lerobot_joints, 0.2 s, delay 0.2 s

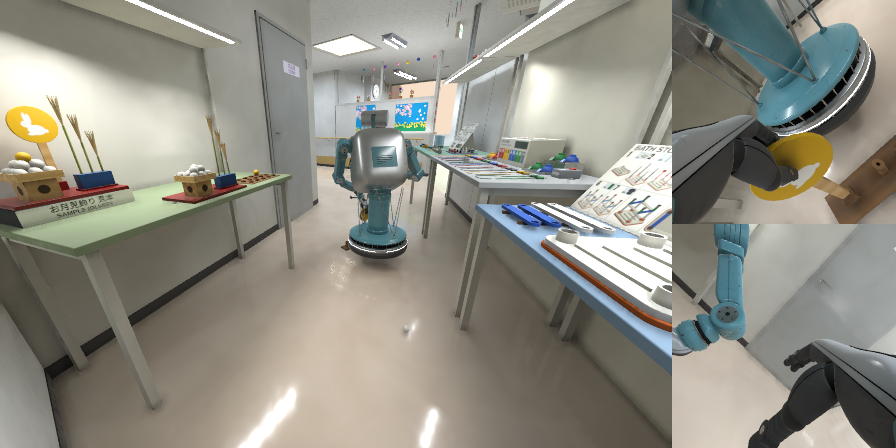R joints 32 36 -28 109 72 -45 -45, 538 -108 520, 18 35 -92, 42 82 39, 96, tips 15 -12 123, 21 105 124, 4 107 125. L joints 56 9 -82 62 77 -66 -113, 357 8 304, 2 -9 -100, 90 43 -2, 3, tips 15 -38 124, 22 -56 125, 5 -56 125. Torso joints 17. Base. Camera -1721 593 1036, 92 -14 -37, -15 -99 -1
{"right_j1.pos": 32.4, "right_j2.pos": 36.1, "right_j3.pos": -27.7, "right_j4.pos": 108.8, "right_j5.pos": 72.3, "right_j6.pos": -44.7, "right_j7.pos": -45.1, "right_grip.pos": 100, "right_thumb_x.pos": 15.3, "right_thumb_y.pos": -12.5, "right_thumb_z.pos": 122.9, "right_index_x.pos": 21.1, "right_index_y.pos": 104.9, "right_index_z.pos": 124.5, "right_middle_x.pos": 3.6, "right_middle_y.pos": 106.6, "right_middle_z.pos": 124.9, "left_j1.pos": 56.3, "left_j2.pos": 8.9, "left_j3.pos": -81.6, "left_j4.pos": 61.9, "left_j5.pos": 77.3, "left_j6.pos": -66.1, "left_j7.pos": -112.9, "left_grip.pos": 4, "left_thumb_x.pos": 15.1, "left_thumb_y.pos": -37.7, "left_thumb_z.pos": 124.4, "left_index_x.pos": 21.6, "left_index_y.pos": -56.1, "left_index_z.pos": 124.9, "left_middle_x.pos": 4.6, "left_middle_y.pos": -56.3, "left_middle_z.pos": 125.4, "t1.pos": 17.0, "forward.pos": 0.0, "left.pos": 0.0, "turn_left.pos": 0.0}

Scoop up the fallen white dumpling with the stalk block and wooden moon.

{"right_j1.pos": 32.4, "right_j2.pos": 36.1, "right_j3.pos": -27.7, "right_j4.pos": 108.8, "right_j5.pos": 72.2, "right_j6.pos": -44.7, "right_j7.pos": -45.1, "right_grip.pos": 100, "right_thumb_x.pos": 15.3, "right_thumb_y.pos": -12.1, "right_thumb_z.pos": 123.4, "right_index_x.pos": 21.0, "right_index_y.pos": 105.6, "right_index_z.pos": 124.2, "right_middle_x.pos": 3.6, "right_middle_y.pos": 106.6, "right_middle_z.pos": 124.9, "left_j1.pos": 54.7, "left_j2.pos": 17.0, "left_j3.pos": -80.9, "left_j4.pos": 74.3, "left_j5.pos": 76.4, "left_j6.pos": -64.4, "left_j7.pos": -111.6, "left_grip.pos": 0, "left_thumb_x.pos": 16.1, "left_thumb_y.pos": -58.7, "left_thumb_z.pos": 116.3, "left_index_x.pos": 20.3, "left_index_y.pos": -43.6, "left_index_z.pos": 119.2, "left_middle_x.pos": 5.0, "left_middle_y.pos": -48.1, "left_middle_z.pos": 121.8, "t1.pos": 17.1, "forward.pos": 0.0, "left.pos": 0.0, "turn_left.pos": 0.0}
